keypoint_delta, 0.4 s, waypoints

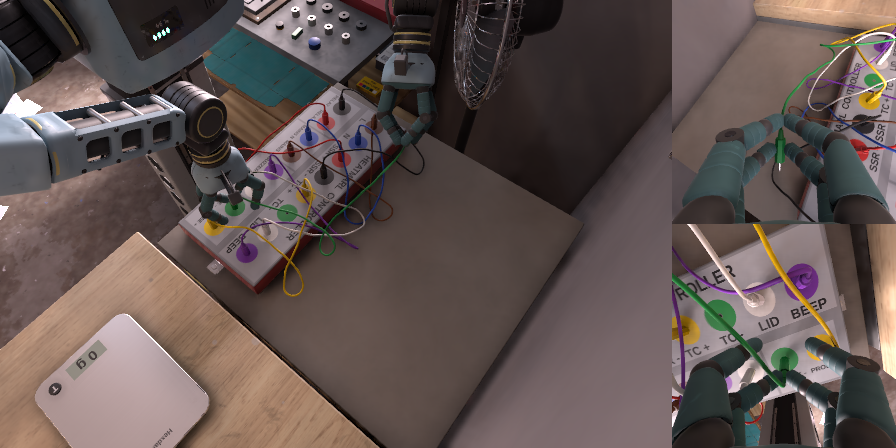R -207 676 425, 2 100 -5, -87 0 -50, 43, tips 19 -30 131, 19 30 131, -19 9 124, -19 -8 124. L 91 604 508, -7 73 -68, -95 15 26, 0, tips 19 6 130, 19 -7 131, -19 -16 131, -19 8 131. Base. Camera 751, -3 87 49, 100 4 0

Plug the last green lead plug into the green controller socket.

R500498500496500497504500501t500500500i500500500m500484492r500516492 L500500499t500498498i500503498m500506499r500495498 B500500500
